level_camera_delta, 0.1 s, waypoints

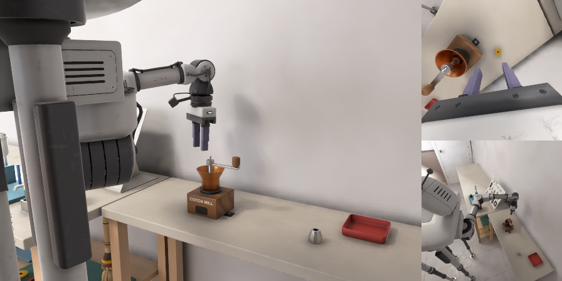R -35 252 1096, -3 100 0, -47 -1 88, 46. Base. Camera 425, 0 21 98, 100 1 0

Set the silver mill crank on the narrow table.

R514475449499569504500 B500500500
